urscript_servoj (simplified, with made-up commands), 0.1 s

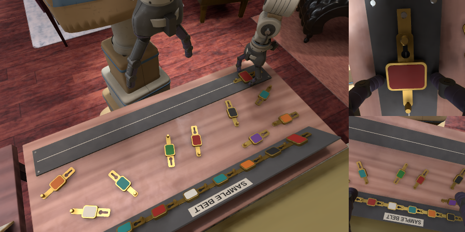R joints 130 2 -116 85 -69 41 82, 399 -94 323, 0 0 -100, 0 100 0, 126, tips 0 -74 146, 0 74 147. L joints 87 34 -121 90 -57 -3 -45, 387 302 21, -1 1 -100, 98 -18 -1, 61, tips 0 39 146, 0 -38 146. Torso joints 539. Base. Camera 665 -259 644, -41 31 -86, 59 81 1
right: servoj([2.2682, 0.0272, -2.0182, 1.4894, -1.2100, 0.7130, 1.4366])
right: rq_move(0)
right: set_thumb([0.000, -0.074, 0.146])
right: set_index([0.000, 0.074, 0.147])
left: servoj([1.5115, 0.5998, -2.1106, 1.5625, -0.9983, -0.0575, -0.7912])
left: rq_move(132)
left: set_thumb([0.000, 0.039, 0.146])
left: set_index([0.000, -0.038, 0.146])
set_torso([0.539])
set_base([0.000, 0.000, 0.0000])

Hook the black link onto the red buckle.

left: servoj([1.5113, 0.6009, -2.1110, 1.5620, -0.9978, -0.0573, -0.7919])
left: rq_move(128)
left: set_thumb([0.000, 0.038, 0.146])
left: set_index([0.000, -0.037, 0.146])
set_base([0.000, 0.000, 0.0001])
